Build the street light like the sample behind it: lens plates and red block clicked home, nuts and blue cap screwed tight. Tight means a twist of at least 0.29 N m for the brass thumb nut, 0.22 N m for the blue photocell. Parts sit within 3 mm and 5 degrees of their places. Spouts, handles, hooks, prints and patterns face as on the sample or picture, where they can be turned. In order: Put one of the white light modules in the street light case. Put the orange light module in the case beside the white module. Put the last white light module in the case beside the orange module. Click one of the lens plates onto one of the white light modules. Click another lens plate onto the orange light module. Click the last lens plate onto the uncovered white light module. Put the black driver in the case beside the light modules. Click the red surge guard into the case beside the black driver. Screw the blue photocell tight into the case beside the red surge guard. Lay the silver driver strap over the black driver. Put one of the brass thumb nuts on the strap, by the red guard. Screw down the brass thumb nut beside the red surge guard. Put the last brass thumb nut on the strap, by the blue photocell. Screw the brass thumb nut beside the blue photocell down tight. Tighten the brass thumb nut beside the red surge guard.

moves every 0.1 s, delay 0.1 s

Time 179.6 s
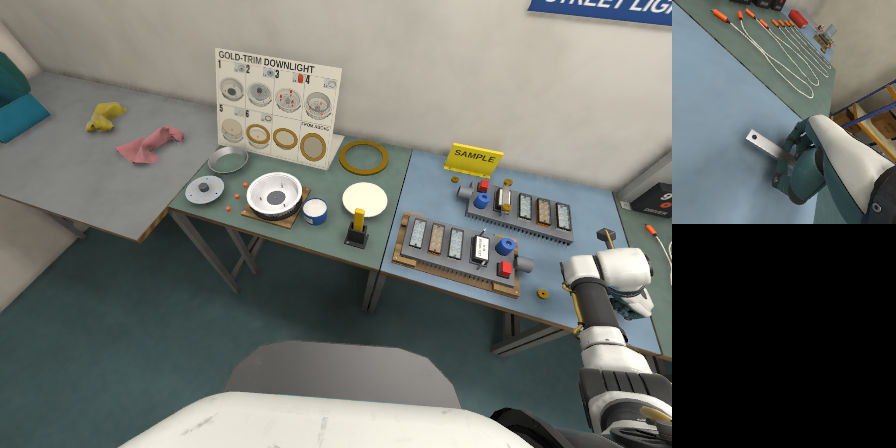C555 R670676312500600500598500479004t518532606i518560608m506544565r490541558l479541553e597613253

R451471521500502500500i501495497m500501499r499501499l500501499
R447477524500503500500
R445483525
R445485526500502501500m500501499r500502499
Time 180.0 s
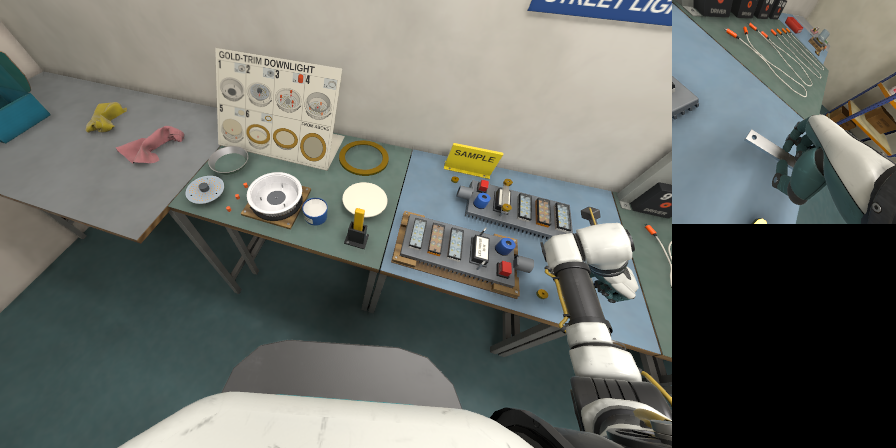C555 R653665320501600500597499476005t518532606i519560608m506544563r490542557l478542551e593616252

R445488526500502501500
R445489526500503501500
R444492525500503500500
R444493525500503500500
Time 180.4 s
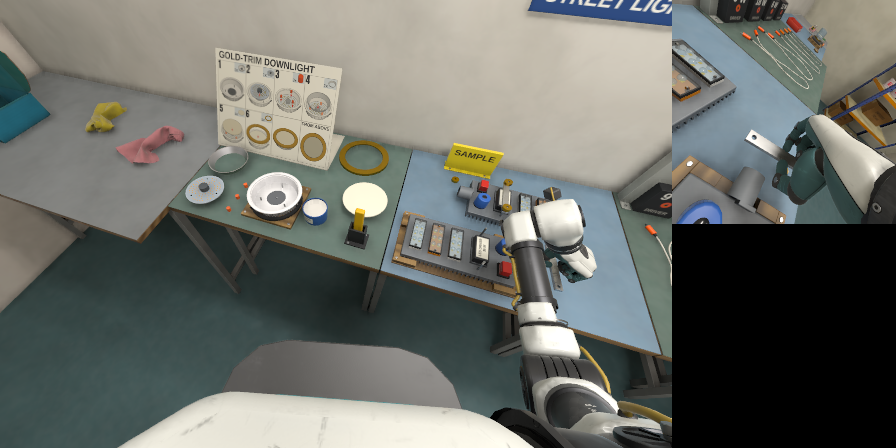C555 R632661330500600500596500473005t518532606i519560608m506545562r490543556l478542551e580622261

R444494525500502500500
R446494525500502500500
R452496521500502500500
R460497518500502500500
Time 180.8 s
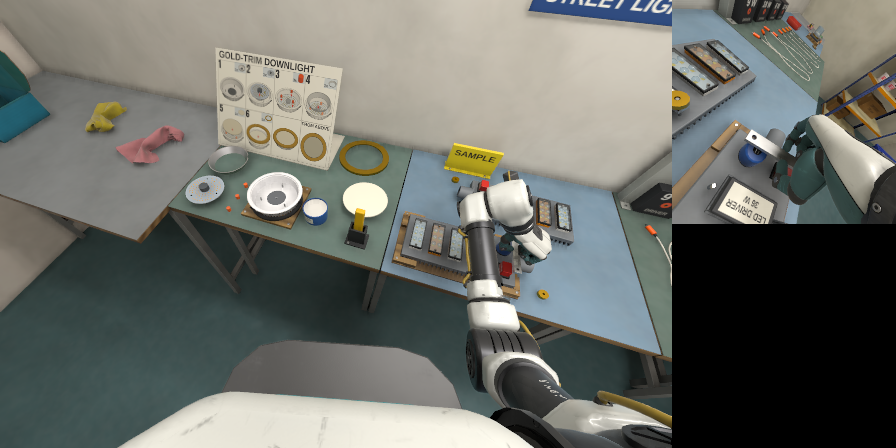C555 R611659340500600500595500470005t518532606i519560608m506545562r490543556l478542551e563624271

R473498512
R482498507
hold
R496498500
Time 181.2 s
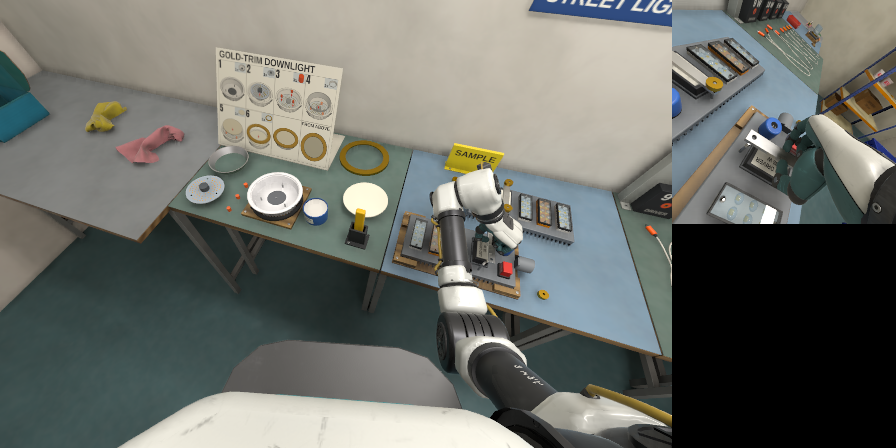C555 R599658345500600500595499468005t518532606i519560608m506545562r490543556l478542551e554623277

hold
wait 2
R499499499500501500500
R499501498501503500500
R499503498
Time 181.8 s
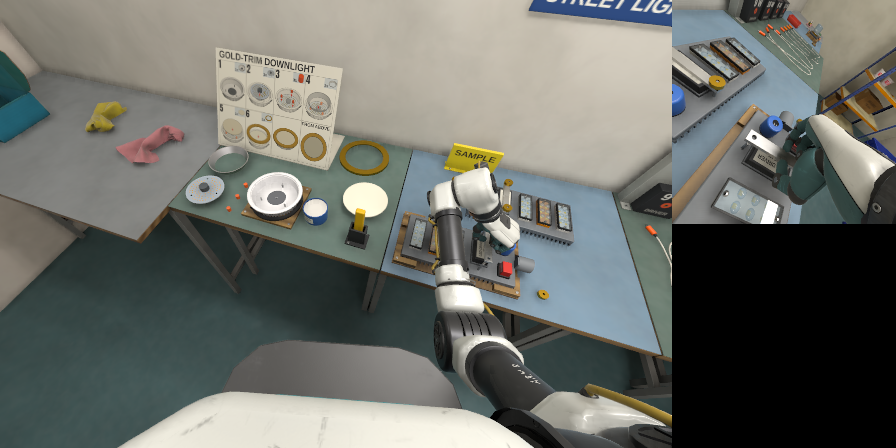C555 R598658346500600500595500468005t518532606i519560608m506545562r490543556l478542551e553623277

R499504498
R499505499
R499505499
R499505499
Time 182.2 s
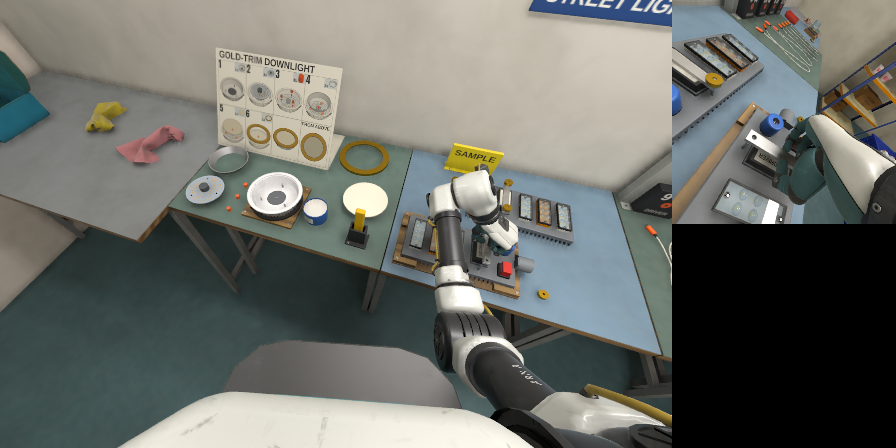C555 R598660345500600500594500466005t518532606i519560608m506545562r490543556l478542551e553623277

R499504499t501503499
R499504499
R499504499
R499504499
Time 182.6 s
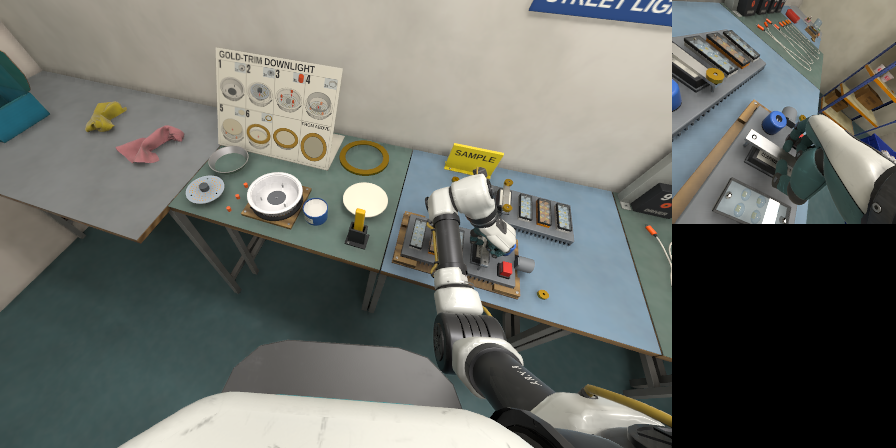C555 R598663345500600500594500466005t518532607i519560608m506545562r490543556l478542551e553623276

R499504499
R499503500
R499501500
R499498499
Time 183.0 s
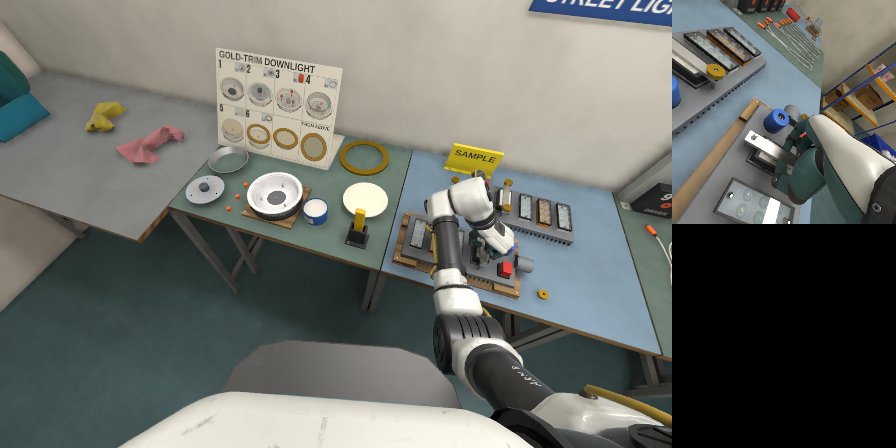C555 R598665345500600500594500466005t518532607i519560608m506545562r490543556l478542551e553623276

hold
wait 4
Ri500496498
Rt500501500i500499500
Rt500499500i500501500
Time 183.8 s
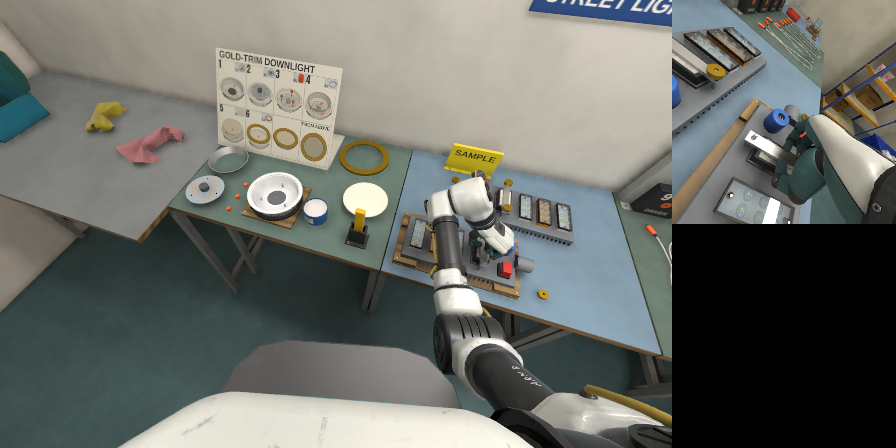C555 R598665345500600500594500466005t518532607i518560608m506545562r490543556l478542551e553623276

Rt500497500i500503500
Rt500495500i500504500
hold
Rt499499500i499503500m500499505r500498504l501498503
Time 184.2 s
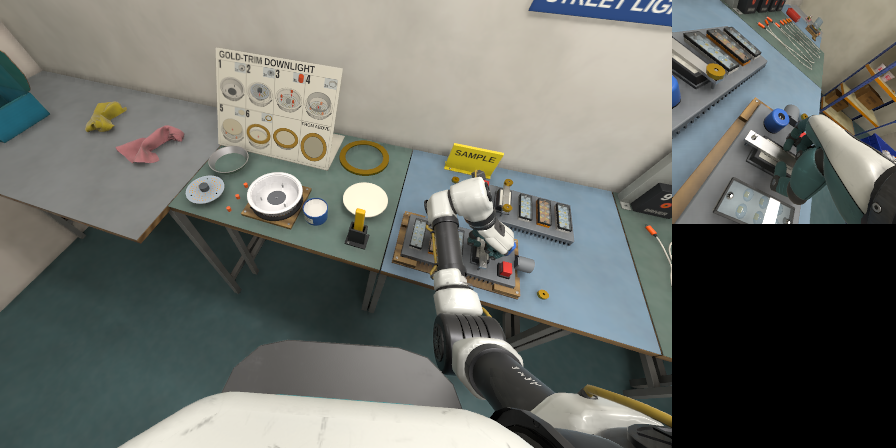C555 R598665345500600500594500466011t518528607i518564608m506545562r490543556l478542551e553623276

Rm500498507r500499503l500499503
Rm500499508r500498507l500499504
Rm500500506r500499504l500499502
Rm500500505r500500504l501497504
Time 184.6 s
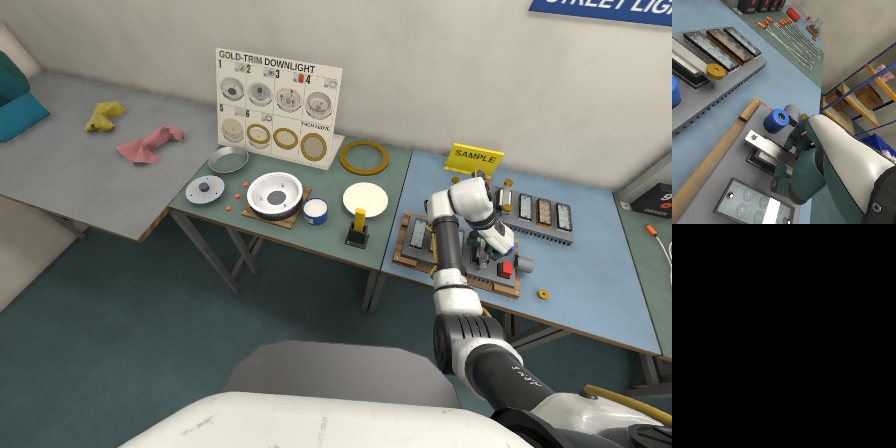C555 R598665345500600500594500466012t518528607i517566608m506544570r490541561l478541555e553623276

Rr500500502l501498503
Rr500500502l501499503
Rr500500502
R499495500r500500502
R499489499r500499501l500500501
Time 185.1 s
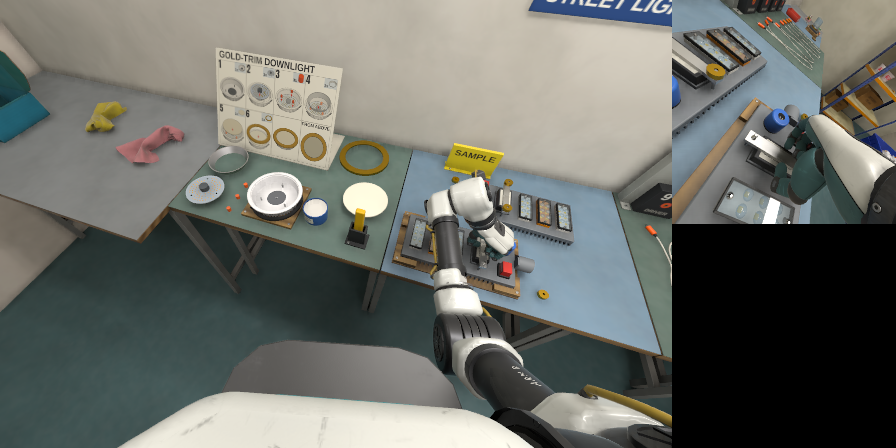C555 R598665345500600500594500466011t517528607i517566608m506543574r490541565l479539559e553623276

R499484499r500499501
R499481499
R499484499
R499487500
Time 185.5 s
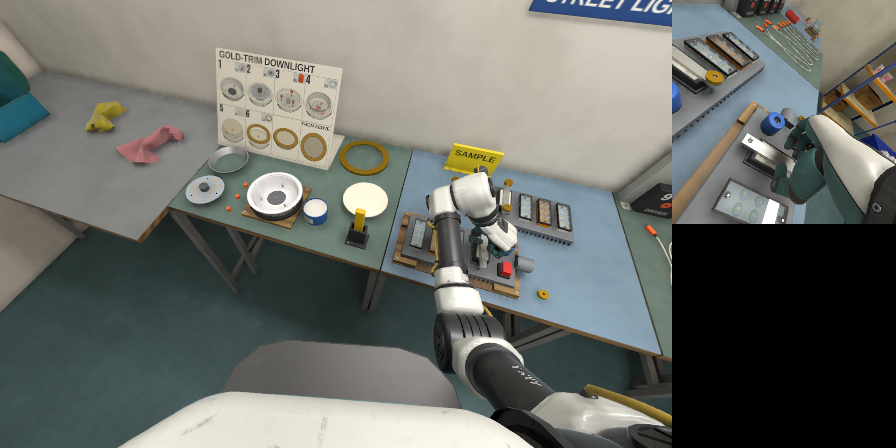C555 R598661345500600500594500466011t517528607i517566608m506543574r490540566l479539559e553623277

R499493499
hold
hold
hold
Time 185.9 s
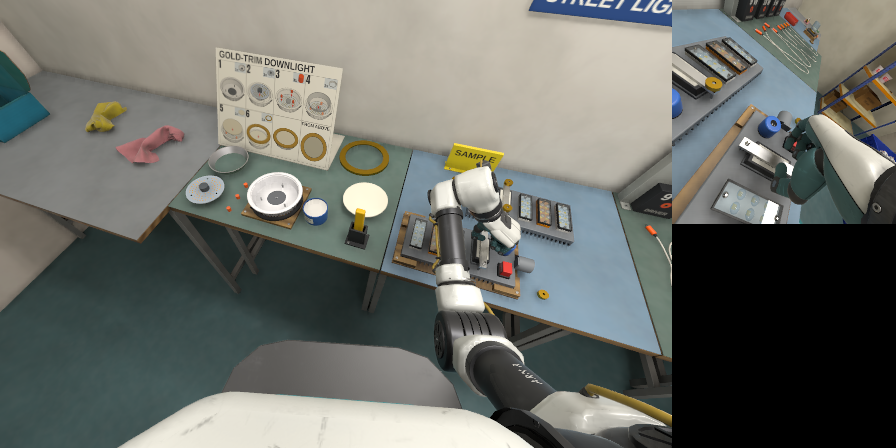C555 R598657345500600500594500466011t517528607i517566608m506543574r490540566l479539560e553623277

Rt500499501i500501502
Rt500493508i498509510
Rt501480517i497524517
Rt501470516i498532513
Rt499469508i500526505
Rt497479500
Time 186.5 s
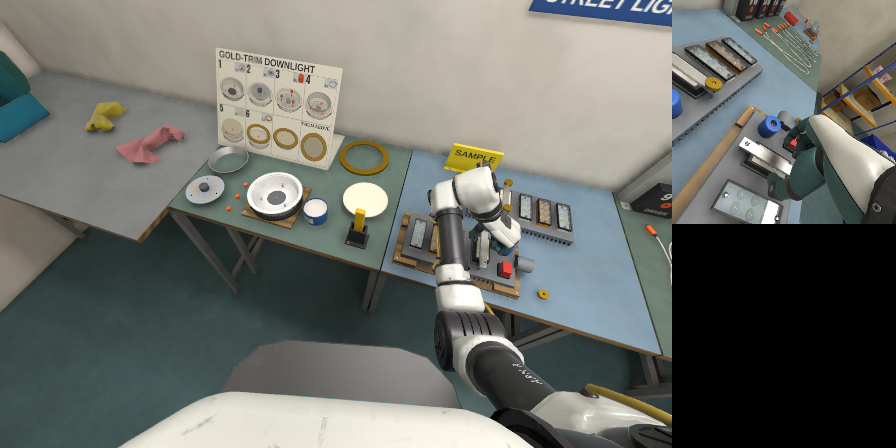C555 R598657345500600500594500466042t518509623i514590625m506543574r490540566l479539560e553623277

Rt497489498i501507499
hold
hold
hold
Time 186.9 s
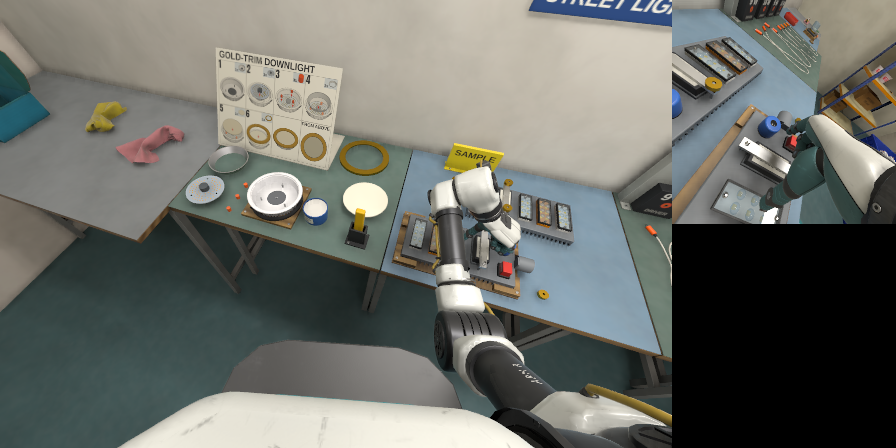C555 R598657345500600500594500466071t515488623i515605624m506543574r490540566l479539560e553623277

R503495496500491500500t500512502i500489502
R507492493500480500500
R512492489500469500500t500514501i500487501
R514493487500462500500t500510500i500489500
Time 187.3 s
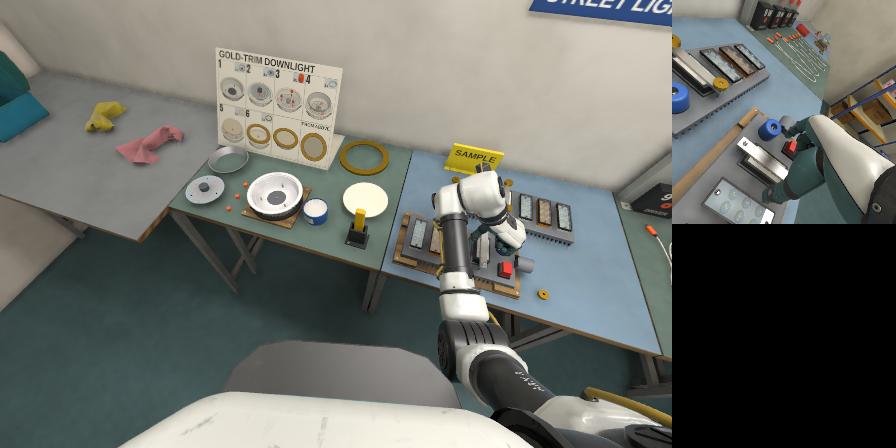C555 R601656343500600500599500488054t515500625i516594626m506543574r490540566l479539560e556626270

R517495485500458499500t500509500i500489500
R517496486500457499500t500510500i500489500
R516498487500458500500t500510500i500489500
R515498487500460500500t500509500i500489500
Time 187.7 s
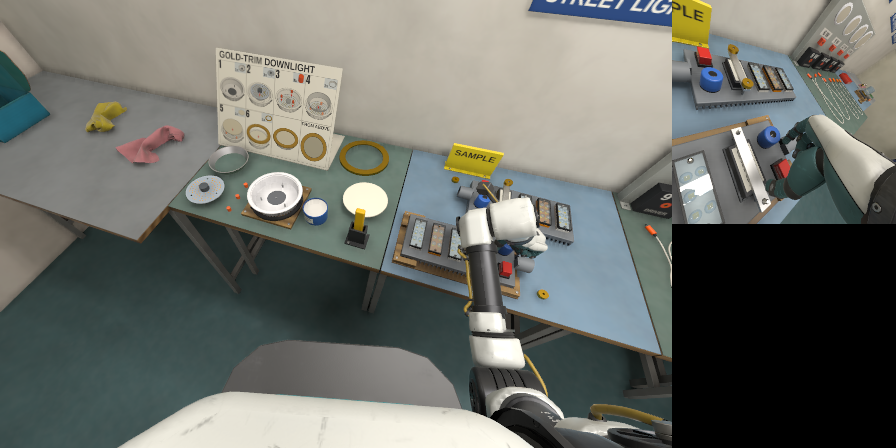C555 R607655339500600500593500537037t515510625i516581626m506543574r490540566l479539560e565629257

R514498487500461500500t500509500i500495500
R514499488500461500500t500498499
R514499488500460500500t501509498i501487497m500500499r500500499l500501499
R515500487500459501500t500503500i500498500m500500501r499500500l500501500
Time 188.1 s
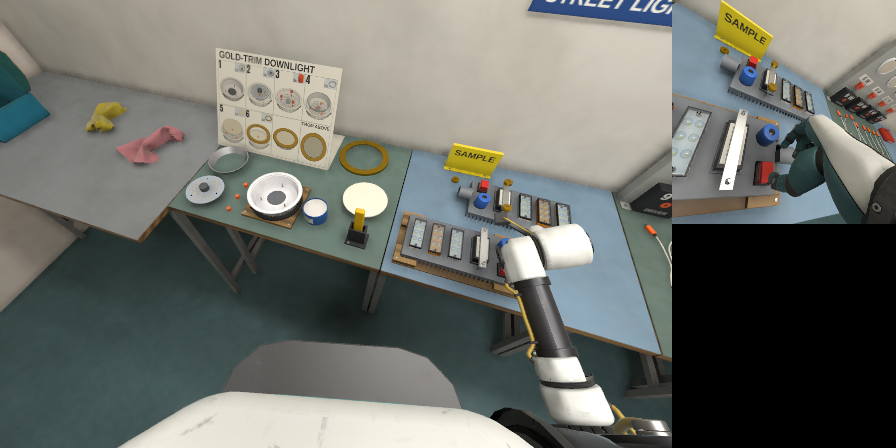C555 R613655334501600500561500579027t515517625i516574626m506543574r490540566l479539560e586623238

R516501487500459501500t501514498i501488497m500500499r500500499l500501499
R516502487500460501500t499500501i499505501m500500501r500500501l500500501
R515502488500462500500
R515501490500464500500t499495501
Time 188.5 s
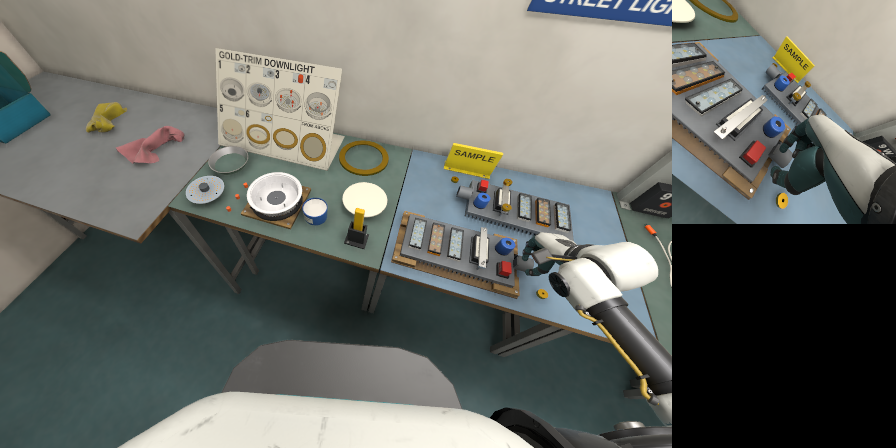C555 R618656329500600500510500599015t516525624i516567625m506543574r490540566l478539559e610599226

R515502491500468500500
R513502491500470500500
R511502491500472500500
R510502492500472501500
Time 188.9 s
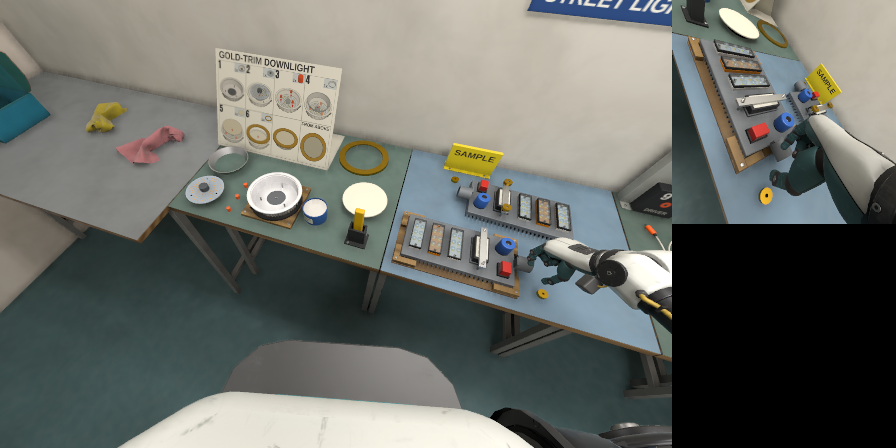C555 R624658325501600500467501594021t515522625i515572625m506543574r490540567l478539560e620583228

R510503492500472501500
R509504492500472500500
R509506491500471500500
R509507491499471500500
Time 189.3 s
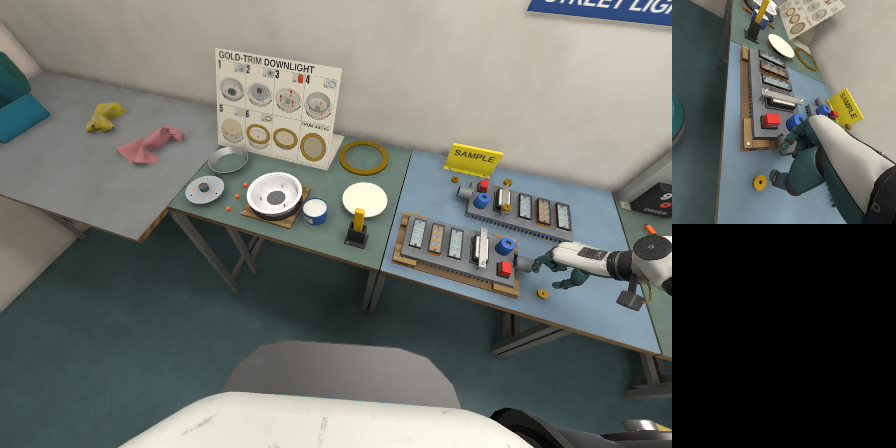C555 R629659322501600500435500576021t515522625i515572625m506543574r490540567l478539560e619586234

R509509491499472500500
R509510492500475499500
R507511493500480500500
R504511495500485500500
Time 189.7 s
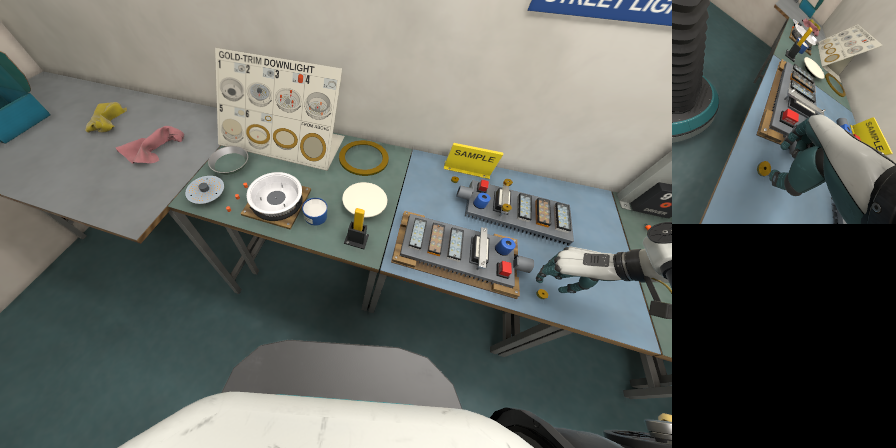C555 R632664319500600500413500549021t515522625i515572625m506543574r490540567l478539560e613595244

R501510497499490500500
R500507498
R499503499
R499500498500500499500
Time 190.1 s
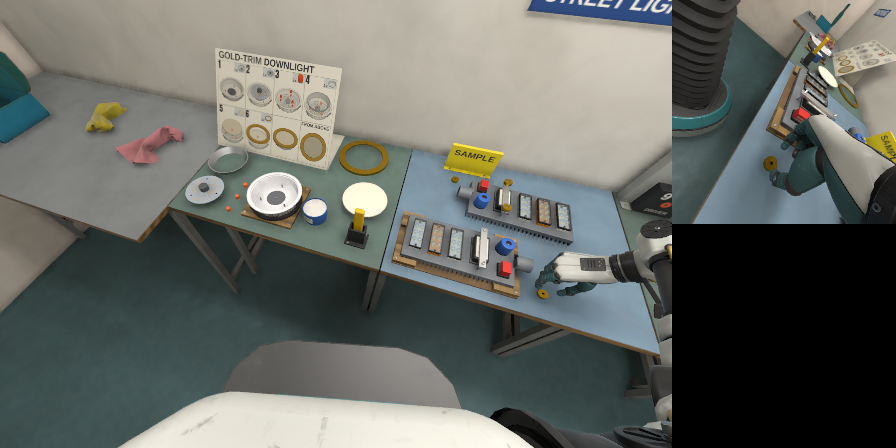C555 R634668318500600500408500538021t515522625i515572625m506543574r490540567l478539560e609599253

hold
hold
hold
R499500500500499500500
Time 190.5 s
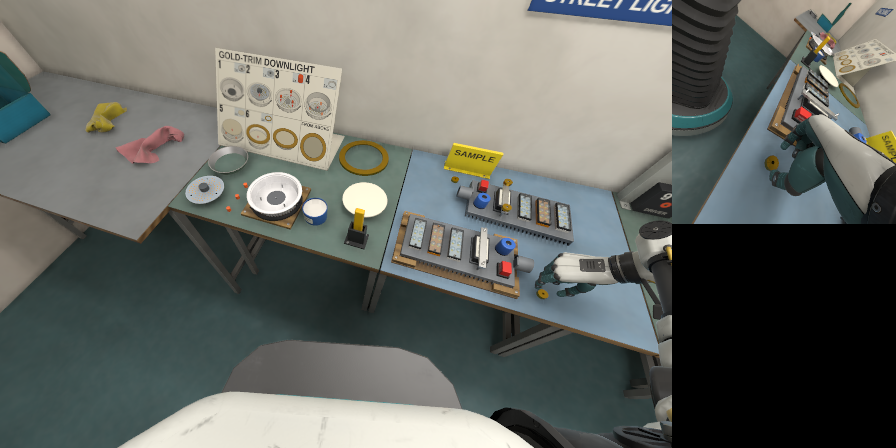C555 R634668318500600500408500538021t515522625i515572625m506543574r490540567l478539560e609599252

R500502501
R499506501
R499509500
R498511499
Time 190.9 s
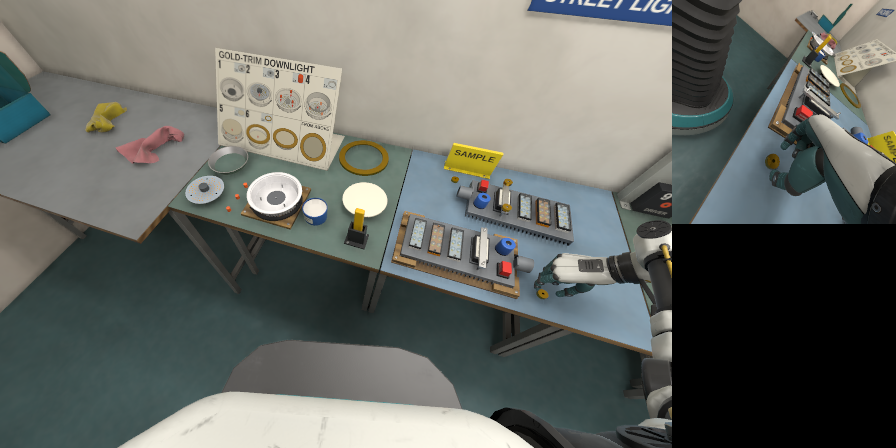C555 R634670318500600500407500537021t515522625i515572625m506543574r490540567l478539560e608600254

R499510499
R499507499
R498504500
R498501500
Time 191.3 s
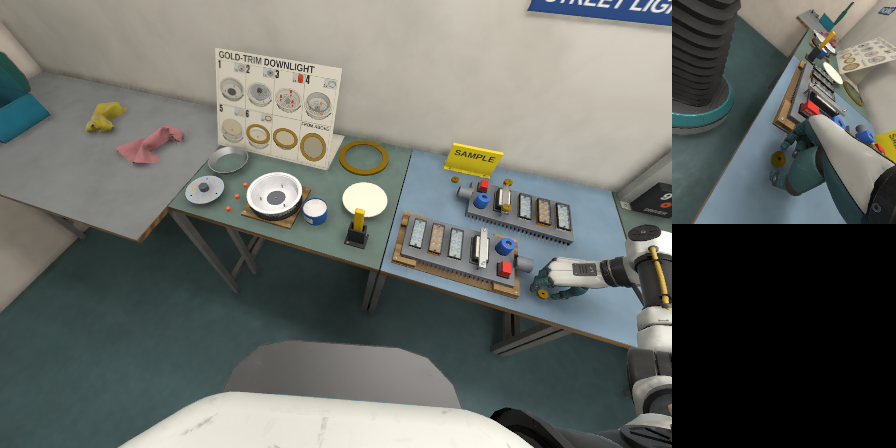C555 R634674318500600500407500537021t515522625i515572625m506543574r490540567l478539560e606601258

R498499499
hold
hold
hold
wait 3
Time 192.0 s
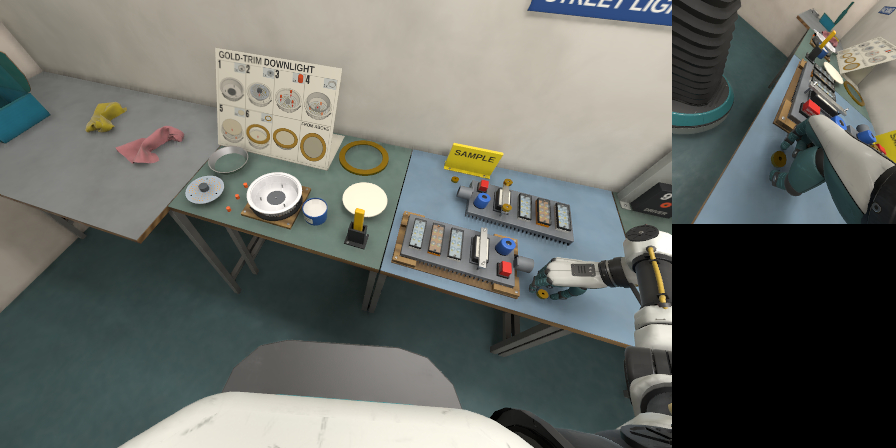C555 R634675318500600500407500537021t515522625i515572625m506543574r490540567l478539560e606601258

hold
Rt500506500i500495500
hold
Rt500506500i500495500
Rt500505500i500495500
Rt500505500i500495500
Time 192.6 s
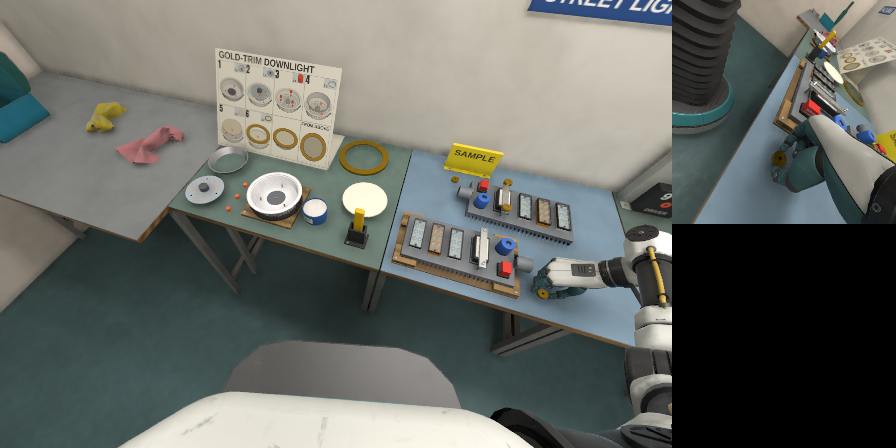C555 R634675318500600500407500537012t515528625i515566626m506543574r490540567l478539560e606601258

Rt500500499i500497500
Rt500504499i500496499m500500499r500500499l501500499
R498498499t501508497i501492497m500500497r500500497l501500497
Rt501510498
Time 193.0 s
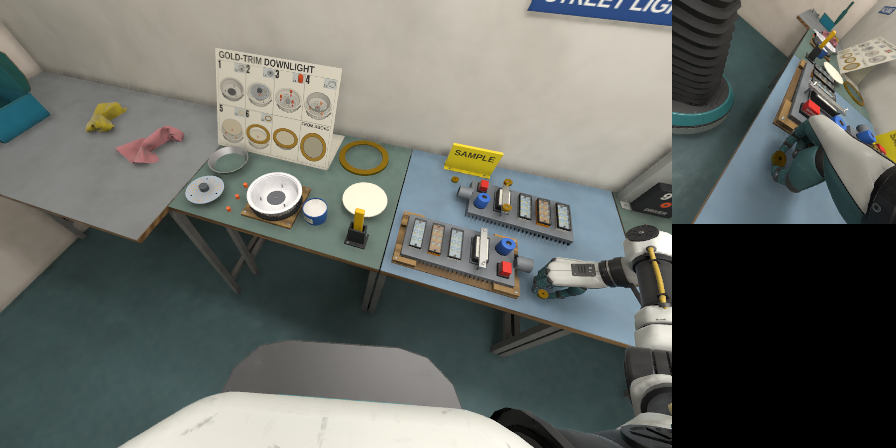C555 R634675318500600500407500537011t515528624i515565626m506543574r490540566l479539559e606601258

Rt501510498i501492498m500500497r500500497l501500497
Rm500500497r500500497l501500497
Rm500500497r500500497
Rt501508498i501491498m500500497r500500497l500500498
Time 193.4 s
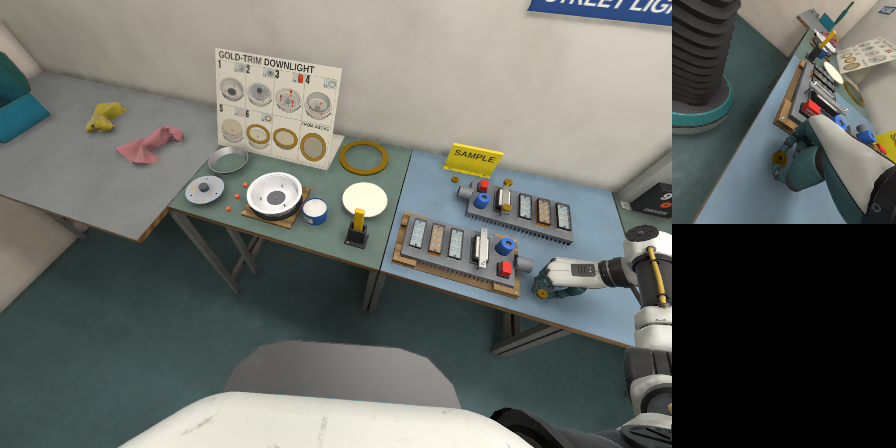C555 R634675318500600500407500537009t515530624i515565625m506544569r490540562l479539555e606601258

R498496499m500500497r500500497l500500498
R497489499
R496479500500499500500m500500497r500501497l500501498
R490468502501497500500
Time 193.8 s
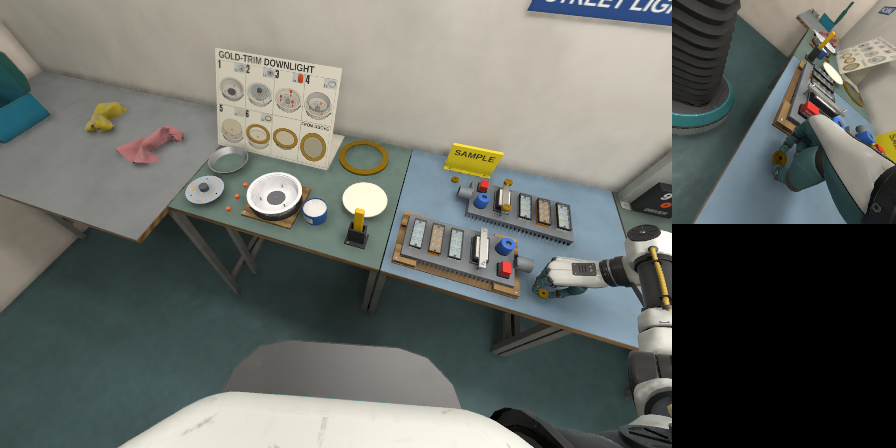C555 R634673318500600500407500537009t515530624i515564626m507544567r490540559l479539553e606601257

R481462505501495500500m500500497
R469461509500492500500
R461465513500490500500m500501498r500501499l500501499
R454472516500487500500
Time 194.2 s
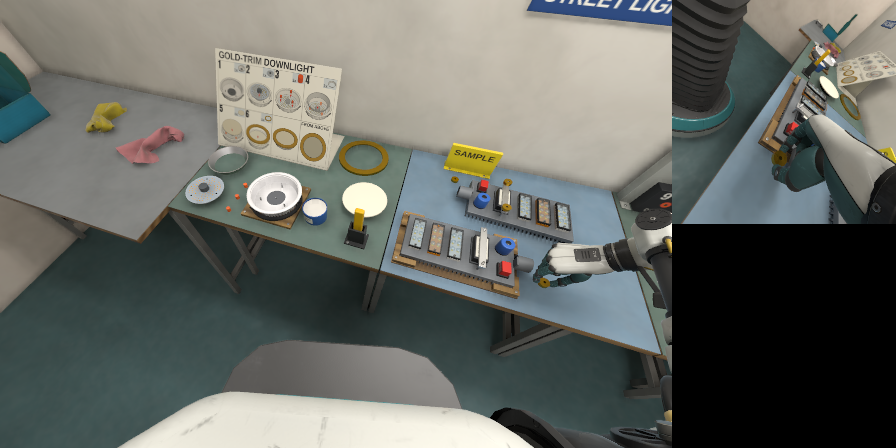C555 R625660321500600500404500530009t515530624i515564626m507544563r490541557l479540552e610598250

R451479518500486500500
R448486519500486501500r499501499
R449491519500486501500
R455497516500487500500
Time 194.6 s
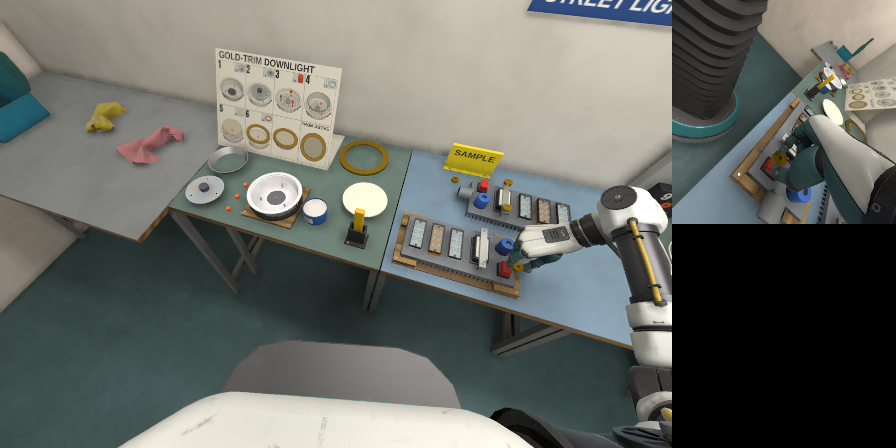C555 R604652329500600501400500509010t515530624i515564626m507545563r490542556l478541551e604605255

R463501513500489500500
R475504508500493500500
R484504505
R493503501500499500500
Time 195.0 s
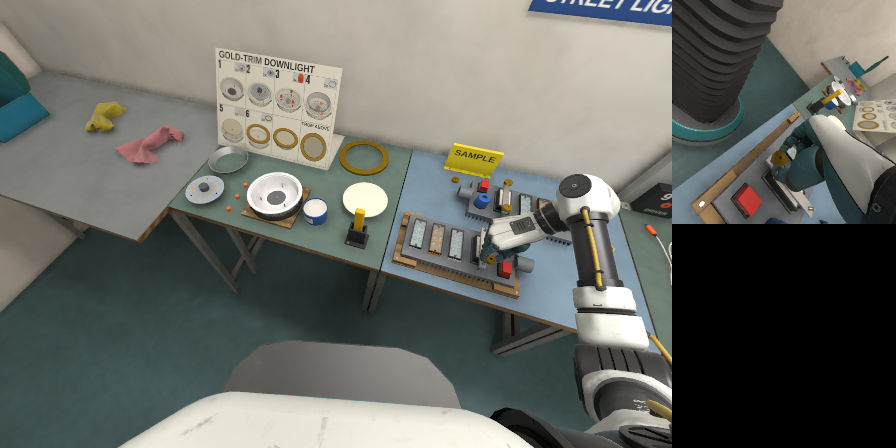C555 R594653332500600501400500498010t515530624i515564626m507545563r490542556l478541551e596611261

hold
hold
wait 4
R500499500
hold
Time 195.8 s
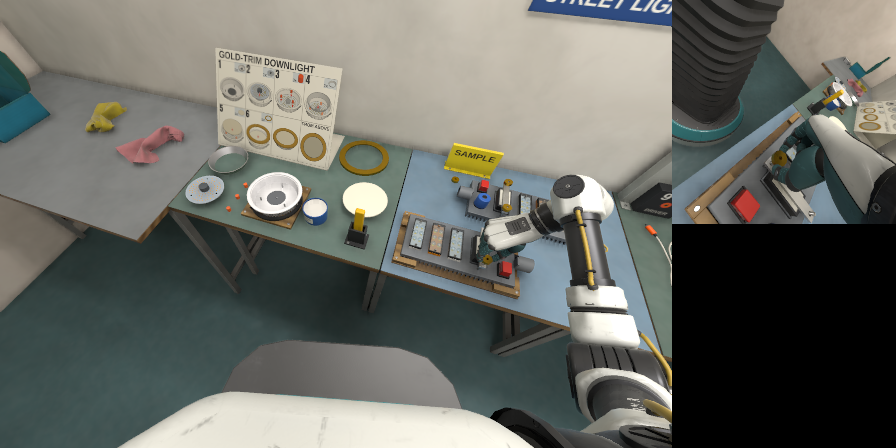C555 R593654333500600501400500498010t515530624i515564626m507545563r490542556l478541551e595612262

hold
hold
hold
R499499500499500500500
R500500501498500500500
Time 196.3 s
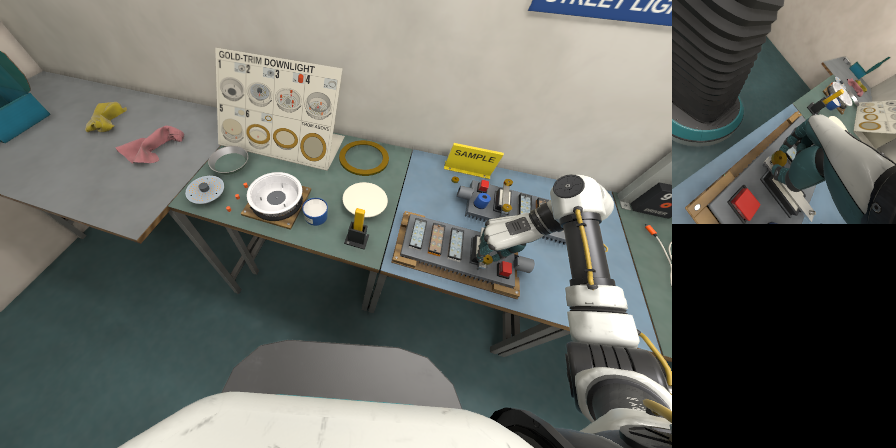C555 R593654333500600500400500498010t515530624i515564626m507545563r490542556l478541551e594612262

R500502501
R500504500
R499505499
R499505499
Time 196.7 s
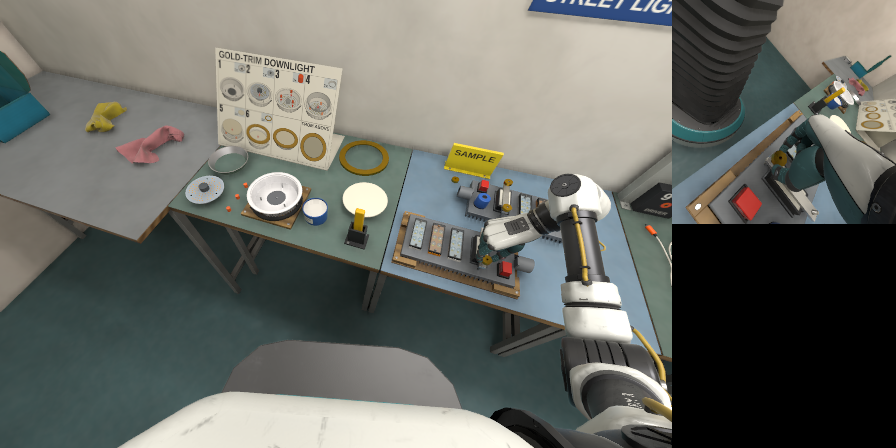C555 R594656333500600499400500498010t515530624i515564626m507545563r490542556l478541551e593612263

R499504499
R499503500
R499502500
hold
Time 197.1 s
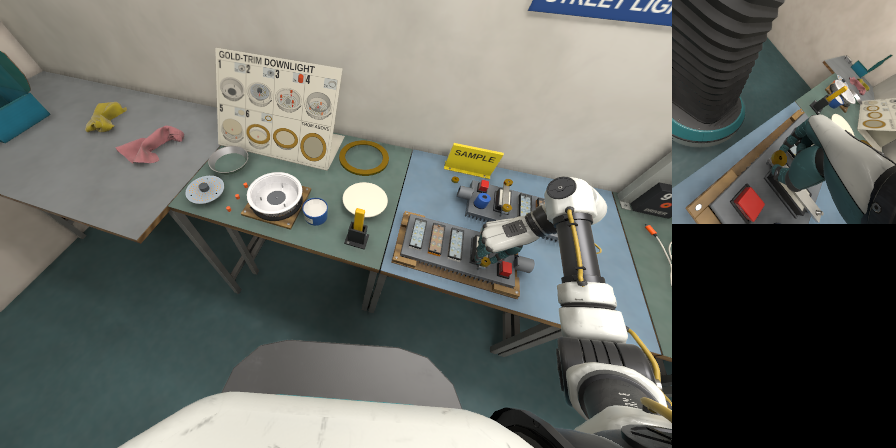C555 R594658333500600499400500498010t515530624i515564626m507545563r490542556l478541551e592612264

R499498499
hold
hold
hold
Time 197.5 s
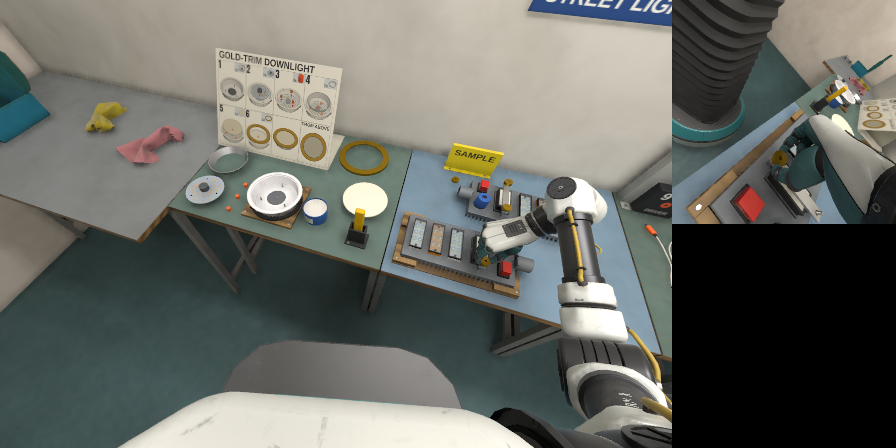C555 R594658333500600499400500498010t515530624i515564626m507545563r490542556l478541551e592612264

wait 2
R500498500500505500500
R500498500500511500500
R500499499500518500500
R500499499500521500500
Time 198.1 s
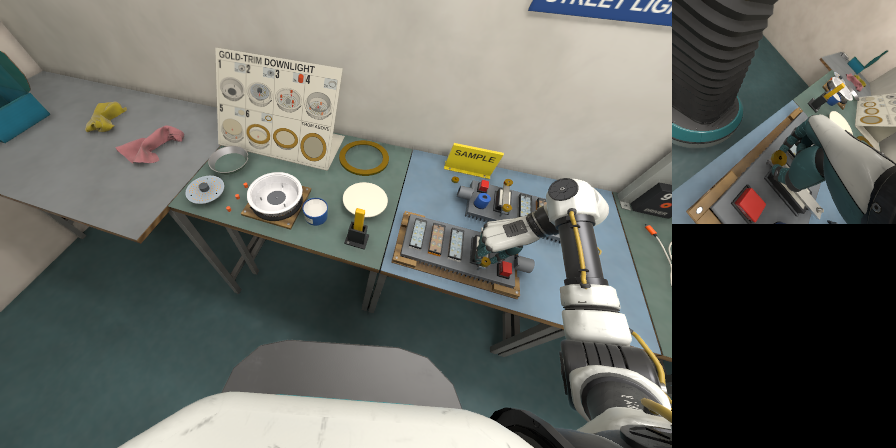C555 R594658333500600499400500504010t515530624i515564626m507545563r490542556l478541551e594612262

R499499499500523500500
R499499500500524499500
R499499500500524500500
R500499500501523500500
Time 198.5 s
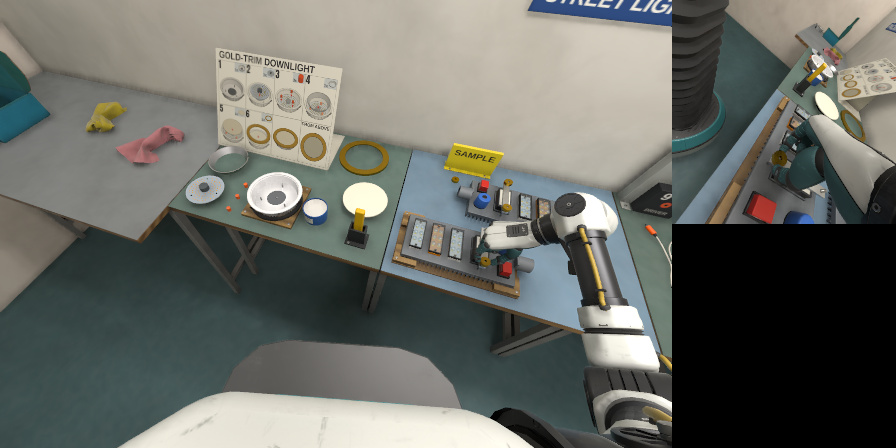C555 R594658333500600498406500533010t514530624i515564626m507545563r490542556l478541551e598612253

R500499499501523500500
R500498499500523499500
R499499500500522500500
R499499500500520500500
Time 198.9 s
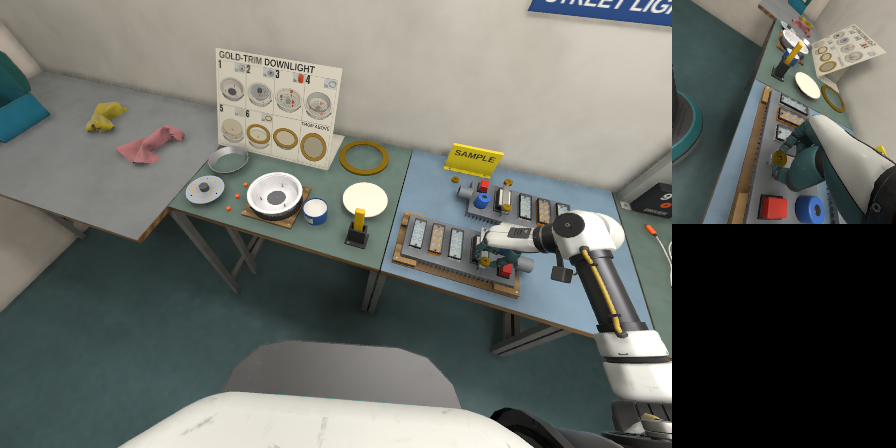C555 R594658333499600499421500561010t514530624i515565626m507545563r490542556l478541551e602610243

R499499500501513500500
hold
hold
hold
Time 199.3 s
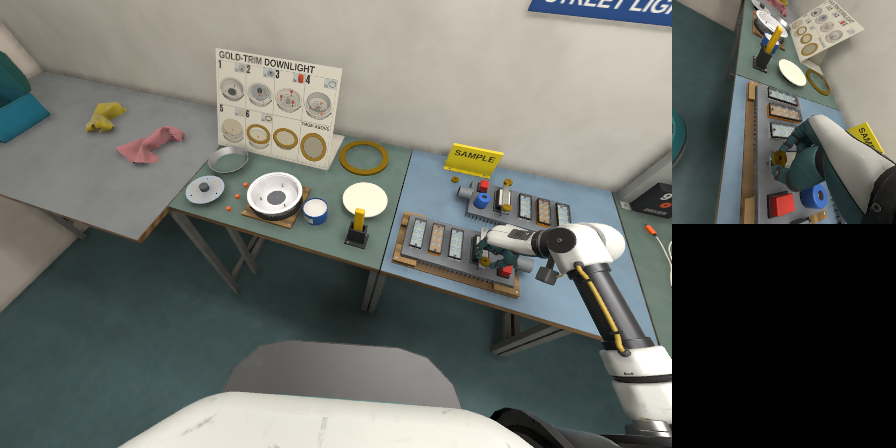C555 R594658333499600500434500575010t514530624i515564626m507545563r490542556l478541551e603609238

hold
Rt502506499i501493498r500501500
Rt500502500i500498500
Rt500499500i500501500r500499500
Rt500497500i500503500r500499500
Rt500495500i500505500
Rt501494500i500506500m500499505r500500503l500500503
Ri500504500m500498507r500499504l500499503
